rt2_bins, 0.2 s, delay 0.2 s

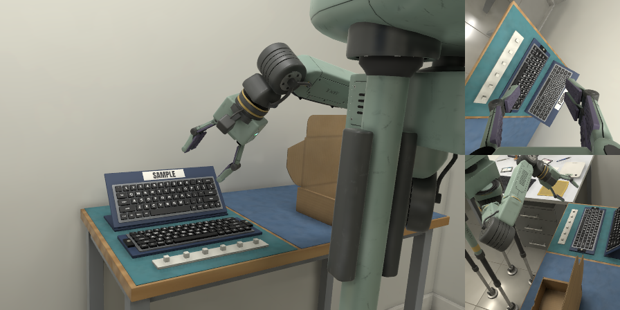R 514 229 198, 50 40 -77, 46 62 63, 80. Camera -260 420 352, 94 -30 -17, -29 -95 5

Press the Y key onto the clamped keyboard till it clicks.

1 128 128 128 128 128 128 84
